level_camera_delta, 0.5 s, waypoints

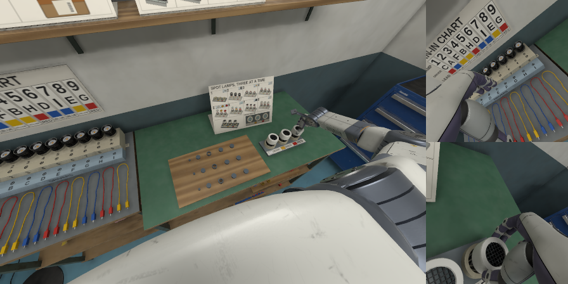R 521 655 566, 2 100 1, 48 -2 88, 51, tips 13 10 124, 23 76 125, 6 77 125, -10 43 56, -22 42 51. L -570 347 90, 0 100 0, 37 0 -93, 96, tips 15 12 123, 21 -106 124, 4 -106 125, -13 -107 122, -28 -104 102. Base. Head -22 55. Camera 747, 0 82 58, 100 0 0

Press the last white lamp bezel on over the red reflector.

R500498499499500502486t506549484i498475493m500476492r500499501l500500500 L503499504500500500500 B500500501 E500500
